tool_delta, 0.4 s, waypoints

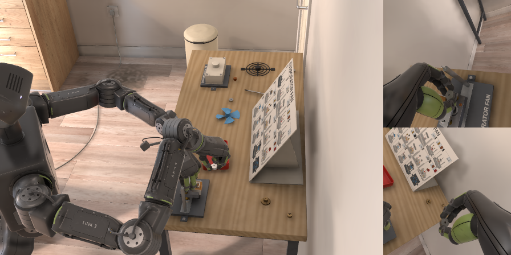R -6 1045 1033, 0 100 0, 90 0 43, 11, tips 14 35 125, 24 61 125, 6 61 125, -10 43 56, -22 42 51. L -105 1239 1135, 0 100 -1, -56 0 83, 14, tips 16 -32 124, 24 -62 125, 5 -60 125, -10 -42 56, -22 -42 51. Base. Camera 2193, -4 65 76, 100 7 0

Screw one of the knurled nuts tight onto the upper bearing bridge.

R500500500500500500489t501510497i499494498m500496499r500500500l500500500 L501500499500500433508t500503500i500497500m500495500r500501502l501501502 B500500500
